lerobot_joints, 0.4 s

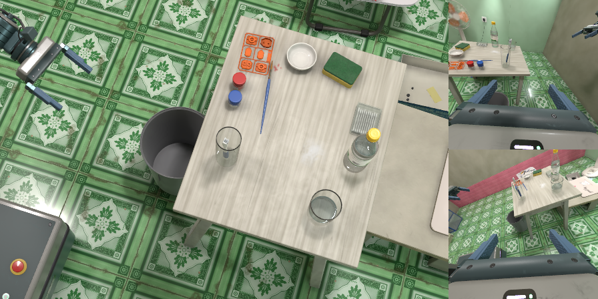R joints 47 0 22 57 -82 87, 701 -61 787, -6 83 -55, 97 -9 -24, 110. L joints -48 40 96 12 22 -156, 288 441 752, 89 -24 -38, -23 -97 9, 110. Torso joints 816. Camera 782 -108 2194, -7 33 -94, 95 30 4
{"right_j1.pos": 46.9, "right_j2.pos": -0.3, "right_j3.pos": 22.1, "right_j4.pos": 57.3, "right_j5.pos": -81.8, "right_j6.pos": 87.0, "right_grip.pos": 100, "left_j1.pos": -48.0, "left_j2.pos": 39.8, "left_j3.pos": 96.2, "left_j4.pos": 11.7, "left_j5.pos": 22.4, "left_j6.pos": -155.6, "left_grip.pos": 100, "t1.pos": 816.1}

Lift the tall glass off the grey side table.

{"right_j1.pos": 47.4, "right_j2.pos": -0.3, "right_j3.pos": 20.7, "right_j4.pos": 57.4, "right_j5.pos": -81.4, "right_j6.pos": 86.3, "right_grip.pos": 100, "left_j1.pos": -47.9, "left_j2.pos": 39.6, "left_j3.pos": 96.1, "left_j4.pos": 11.2, "left_j5.pos": 22.4, "left_j6.pos": -155.2, "left_grip.pos": 100, "t1.pos": 772.9}
